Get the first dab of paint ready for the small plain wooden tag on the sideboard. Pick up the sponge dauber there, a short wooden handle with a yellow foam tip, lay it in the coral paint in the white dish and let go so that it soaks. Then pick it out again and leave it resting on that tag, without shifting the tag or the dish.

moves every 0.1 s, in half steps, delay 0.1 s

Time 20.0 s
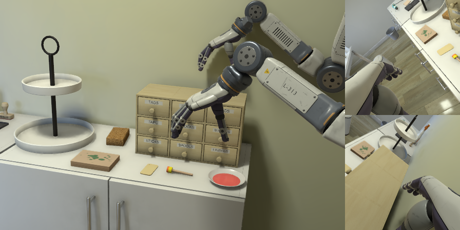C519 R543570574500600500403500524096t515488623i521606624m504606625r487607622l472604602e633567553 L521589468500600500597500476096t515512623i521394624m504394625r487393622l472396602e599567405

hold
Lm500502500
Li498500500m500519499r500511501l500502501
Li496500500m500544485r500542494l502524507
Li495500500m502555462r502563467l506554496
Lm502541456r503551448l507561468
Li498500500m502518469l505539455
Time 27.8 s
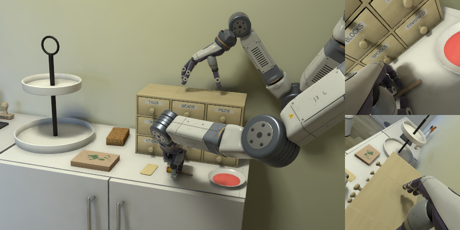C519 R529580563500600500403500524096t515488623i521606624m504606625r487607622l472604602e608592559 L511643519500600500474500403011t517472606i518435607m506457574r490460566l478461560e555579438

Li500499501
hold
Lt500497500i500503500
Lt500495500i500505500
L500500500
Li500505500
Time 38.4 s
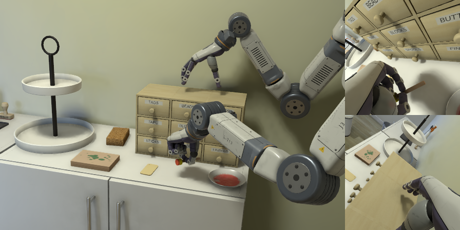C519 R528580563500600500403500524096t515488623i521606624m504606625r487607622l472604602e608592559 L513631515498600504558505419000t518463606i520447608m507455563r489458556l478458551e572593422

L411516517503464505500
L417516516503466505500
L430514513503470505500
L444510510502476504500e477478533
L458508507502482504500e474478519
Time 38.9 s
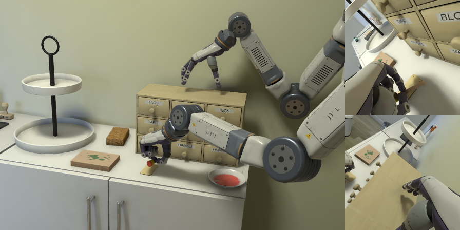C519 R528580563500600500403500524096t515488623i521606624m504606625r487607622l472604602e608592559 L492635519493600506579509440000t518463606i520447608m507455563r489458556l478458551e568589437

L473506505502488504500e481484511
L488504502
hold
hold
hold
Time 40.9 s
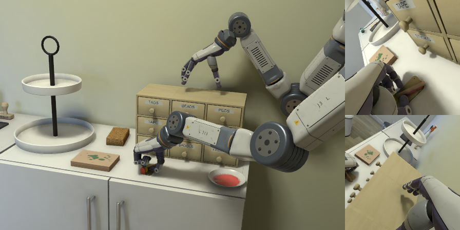C519 R528580563500600500403500524096t515488623i521606624m504606625r487607622l472604602e608592559 L487642521491599505585510449007t517469606i518437608m507457573r490459563l478460557e561583440

L500486500
L500470496l501500501
L500452487r500501501
L501438477l501500501
L508424468498500496500
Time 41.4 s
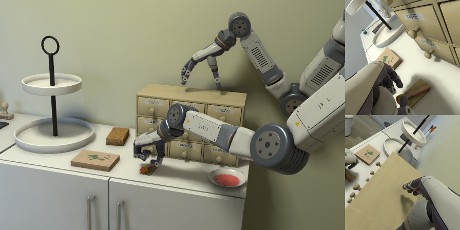C519 R528580563500600500403500524096t515488623i521606624m504606625r487607622l472604602e608592559 L487634520491599505585510449007t517469606i518437608m507457574r490459565l479461559e560584438

L518418465497500495500t500506500i499494500
L522422470496500493500t499511500i498489500
L519436476t499511500
L513450482497500495500i499494500e486492483
L509468488e489492488
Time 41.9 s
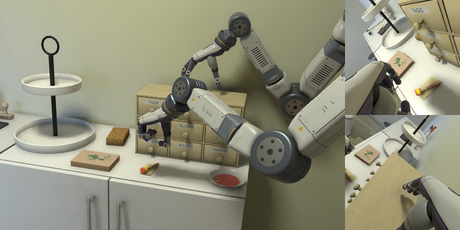C519 R529580563500600500403500524096t515488623i521606624m504606625r487607622l472604602e608592559 L492615512495600503586506449023t517480606i516427608m507457574r490460566l479461559e559584429

L505484493
L502494499
hold
hold
hold
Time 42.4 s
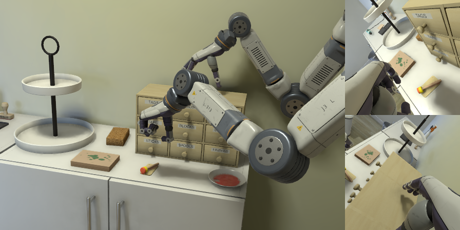C519 R529580563500600500403500524096t515488623i521606624m504606625r487607622l472604602e608592559 L493612511496600502586504449025t516481606i516426608m507457574r490460566l479461559e557583427

hold
hold
hold
hold
hold
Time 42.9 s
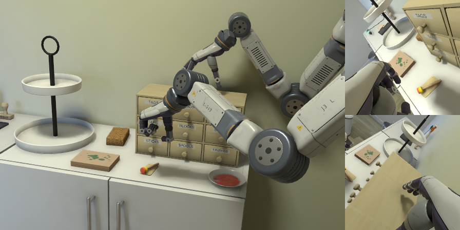C519 R529580563500600500403500524096t515488623i521606624m504606625r487607622l472604602e608592559 L493612511496600502586504449025t516481606i516426608m507457574r490460566l479461559e557583427

hold
hold
hold
hold
hold
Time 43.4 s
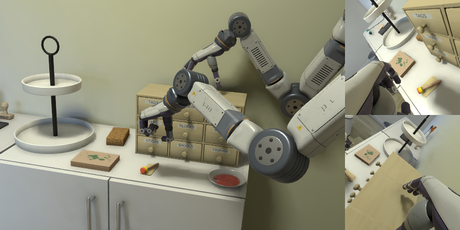C519 R528580563500600500403500524096t515488623i521606624m504606625r487607622l472604602e608592559 L493612511496600502586504449025t516481606i516426608m507457574r490460566l479461559e557583427

hold
hold
hold
hold
hold
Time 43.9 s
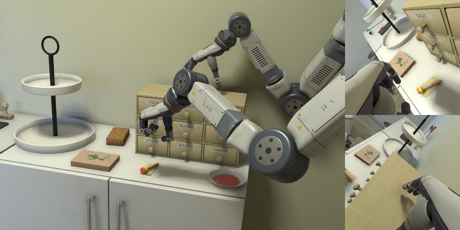C519 R528580563500600500403500524096t515488623i521606624m504606625r487607622l472604602e608592559 L493612511496600502586504449025t516481606i516426608m507457574r490460566l479461559e557583427

done
